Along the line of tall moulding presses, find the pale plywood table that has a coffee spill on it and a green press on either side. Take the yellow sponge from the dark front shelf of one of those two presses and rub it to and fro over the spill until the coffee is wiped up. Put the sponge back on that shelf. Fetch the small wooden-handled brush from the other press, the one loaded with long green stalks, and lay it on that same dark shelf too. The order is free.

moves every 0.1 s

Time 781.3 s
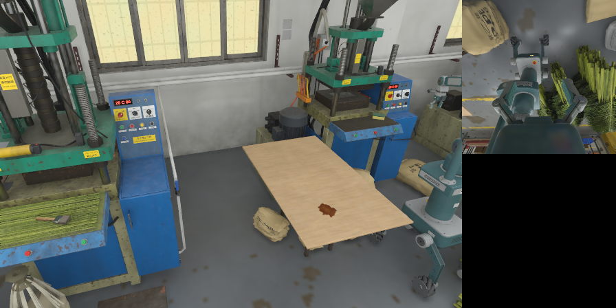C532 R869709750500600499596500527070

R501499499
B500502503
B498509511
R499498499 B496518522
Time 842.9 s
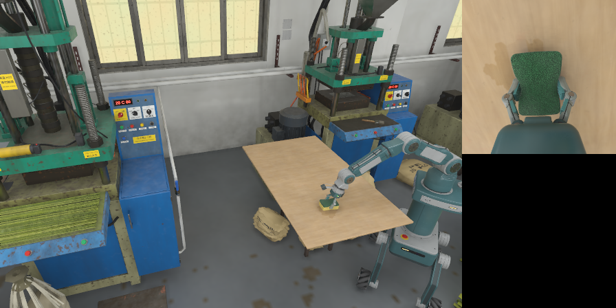C532 R634780573466594495485500599053

R492500542
R493499537
R495499530
R498500518
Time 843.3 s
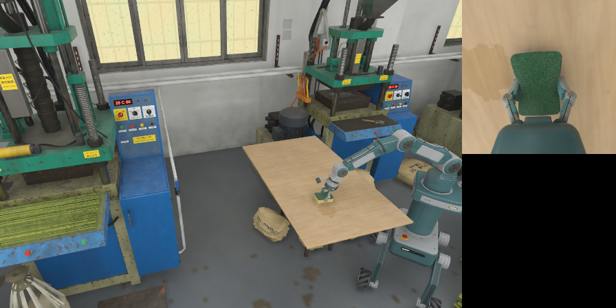C532 R632780586466594495485500599053

hold
R501499502
hold
R502498501
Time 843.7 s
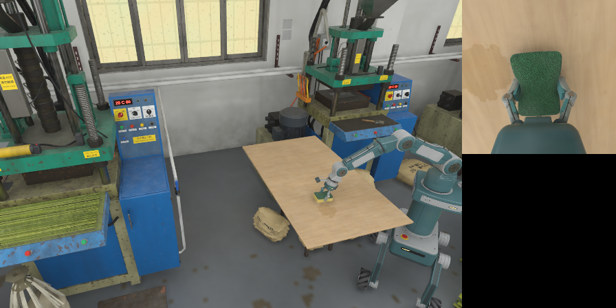C532 R631780588466594495485500599053

R505493501
R509487502
R513481502
R515477502
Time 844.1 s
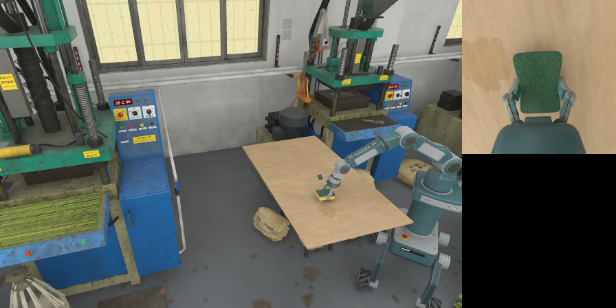C532 R635775589466594495485500599053

R517475502
R518473503
R517474503
R515478502
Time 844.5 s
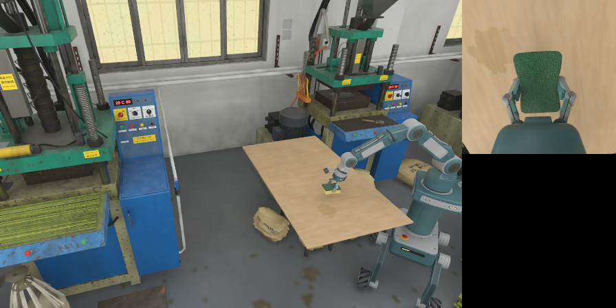C532 R642765590466594495485500599053

R509487501
R504495501
hold
hold
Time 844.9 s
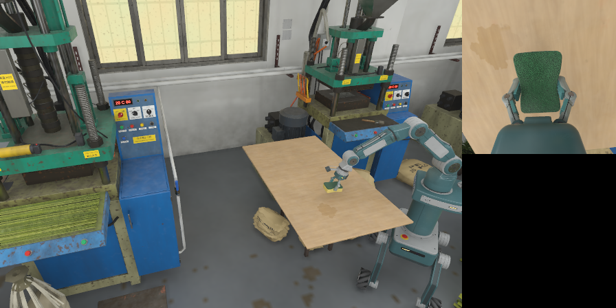C532 R644763590466594495485500599053

B499500500
B492500500
B480501500
B466502500
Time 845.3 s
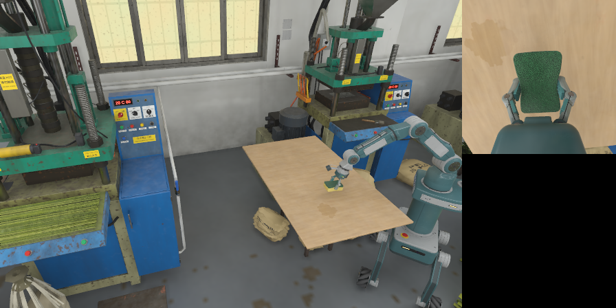C532 R646763593466594495485500599053

B454503500
B445503500
B440503501
B439503501
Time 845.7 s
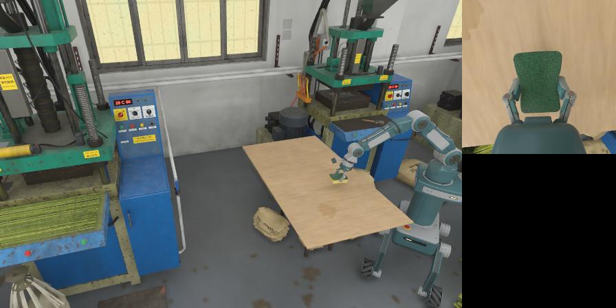C532 R659763611466594495485500599053

R501498500 B441503500
B446503500
B455502500
B466502500
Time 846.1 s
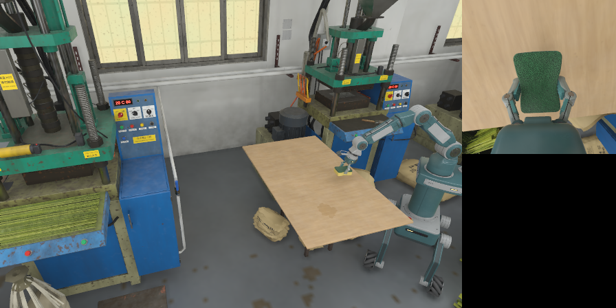C532 R673763632466594495485500599053

B479501500
hold
hold
B500500500
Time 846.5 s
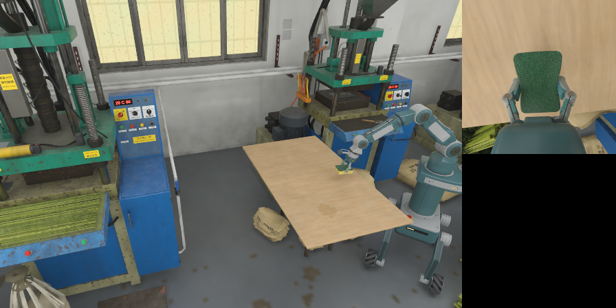C532 R675763635466594495485500599053

hold
R505496506
R512494515
R520492526500501500500
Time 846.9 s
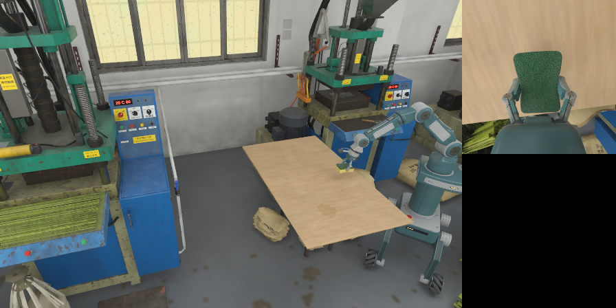C532 R678762640466594495485500599053

R525491533
R528489539500502500500
R532488544500503500500
R534489547500504500500
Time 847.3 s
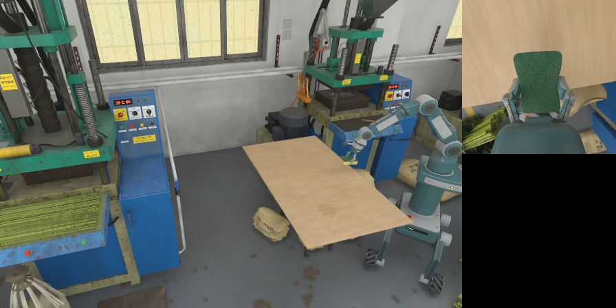C532 R691758658466594496488500599053

R535489548501504500500
R535489548501504500500
R535489548500504500500
R535489548500504499500
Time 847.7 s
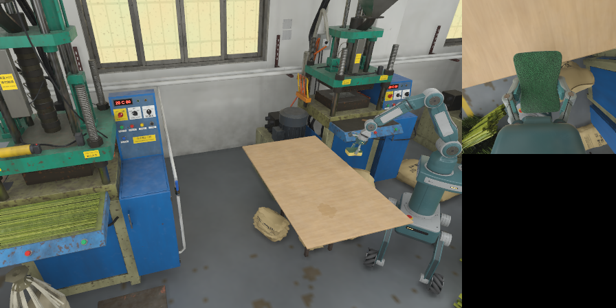C532 R706754679465594498494500600053

R535489548500505499500
R535489547501505500500
R535490547501504500500
R535490548500504499500
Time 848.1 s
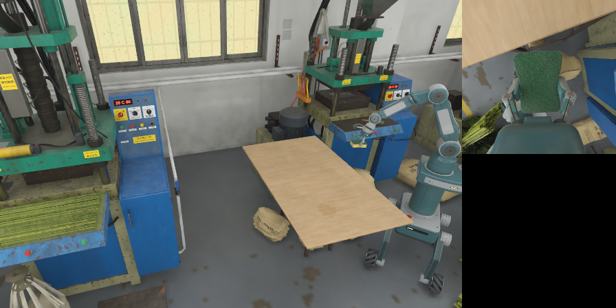C532 R718751697465594500500500600053

R535490548500504499500
R536491547501504500500
R537492547501504500500
R537492546500505499500
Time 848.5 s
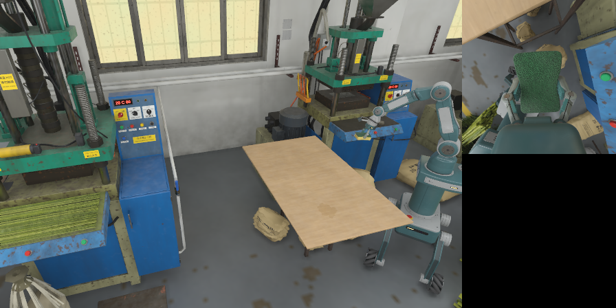C532 R736747720465594502507500600053

R537492546500505499500
R537493546501504500500
R537494546501504500500
R538494545500504499500
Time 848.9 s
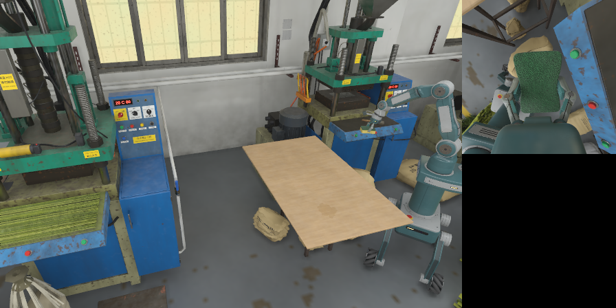C532 R752745740466594504513500599053

R539495545500504499500
R539496545500504500500
R539496544500504500500
R539497544501504499500
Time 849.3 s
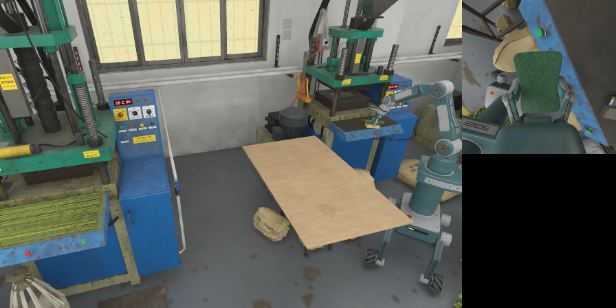C532 R768743760466594506519501598053

R539497544501504499500
R540498543500504500500
R541498543500504500500
R540498543501504500500
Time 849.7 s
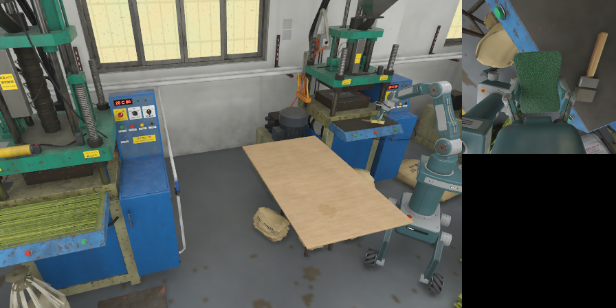C532 R784743777466594507524501597053

R540498542501504499500
R539498541500504499500
R538498540500504500500
R536498538501504500500
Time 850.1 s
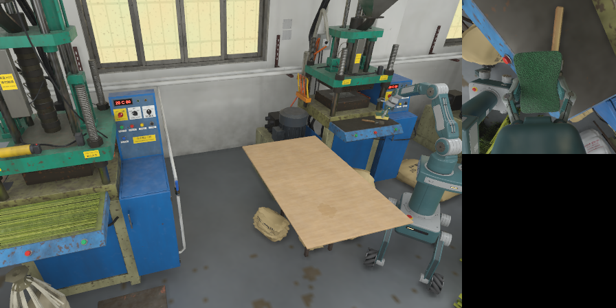C532 R803743798467594510530501595053

R533498536501504500500
R529500535500503500500
R525502535500503500500
R517505534
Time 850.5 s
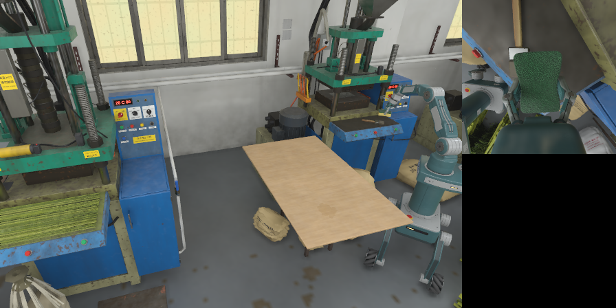C532 R814744814468594511534501594053

R508508532501502500500
R502511529
R497512526501502500500
R494514521
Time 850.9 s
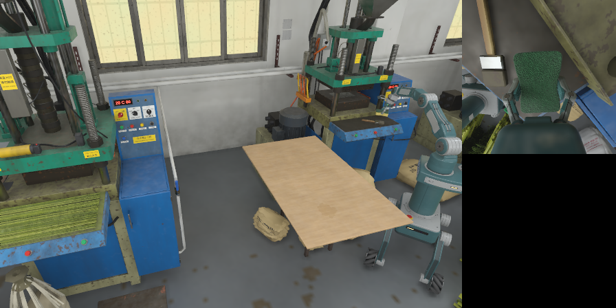C532 R815749826468594512536500593053

R494516515
R496516510
R497515506
R498513503
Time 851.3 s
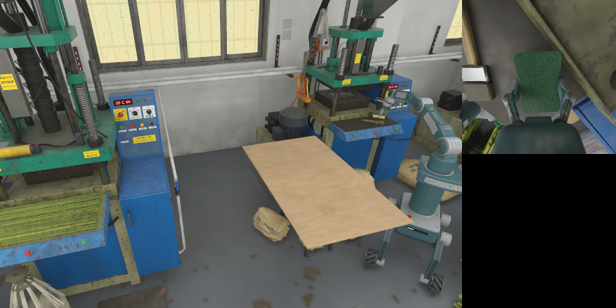C532 R813757831468594512536500593053

R499511501
R499506499
R500502499
R500500499
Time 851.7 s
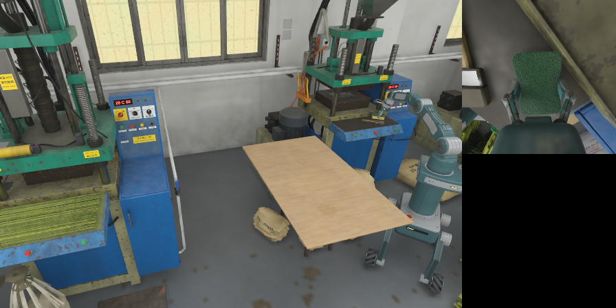C532 R813759831468594513537500593053

hold
hold
R500499498500500500517
hold
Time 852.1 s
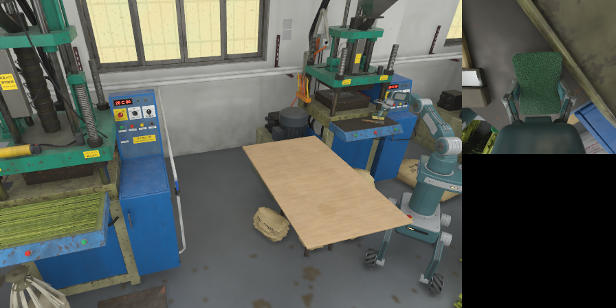C532 R813760831468594513537500593054

hold
hold
hold
hold
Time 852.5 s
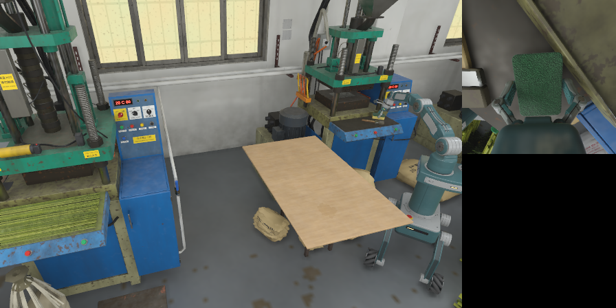C532 R813760831468594513537500593070

R501494499
R503486498
R505478496
R506473493
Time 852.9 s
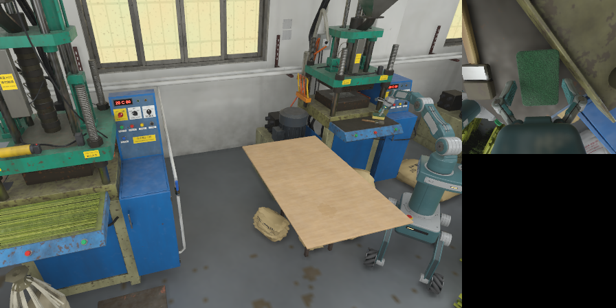C532 R814755831468594513537500593070

R507470488
R506468481
R505468472
R504471465
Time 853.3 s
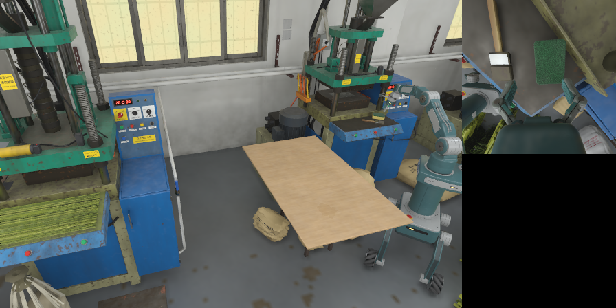C532 R816743823468594513537500593070

R503475463
R502478465
R501481469
R501484474
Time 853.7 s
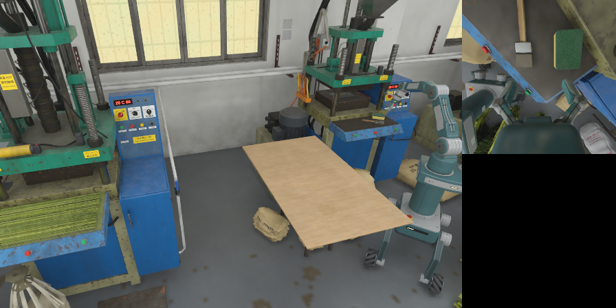C532 R817733807468594513537499593070

R501489482
hold
R500498498
hold
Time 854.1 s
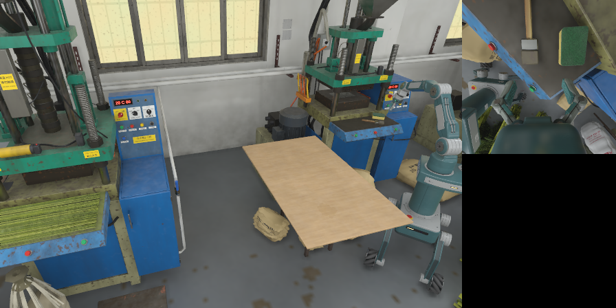C532 R817731804468594513537500593070

hold
hold
hold
R499498497
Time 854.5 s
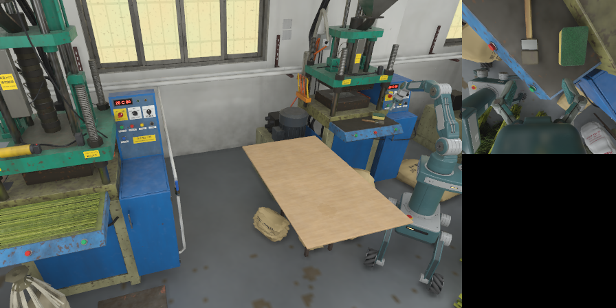C532 R817731804468594513537500593070

R498498497
hold
hold
hold
